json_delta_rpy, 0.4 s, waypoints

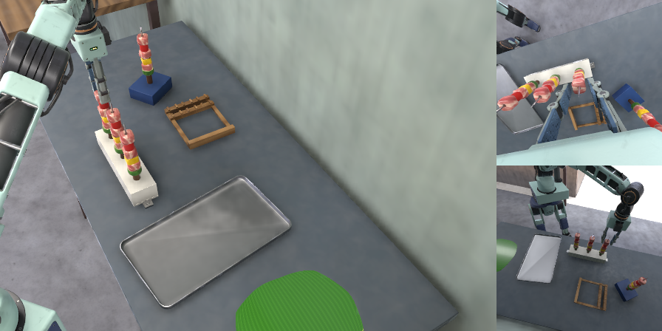R 668 143 216, -1 -1 -100, 64 77 -1, 41. Base. Camera -187 -550 1042, 65 22 -73, 33 -95 1

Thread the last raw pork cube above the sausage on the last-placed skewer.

{"arm": {"position": {"x": -0.1, "y": 0.0, "z": 25.0}}, "base": {"forward": 0.1, "left": 0.2, "turn_left": 0.0}}
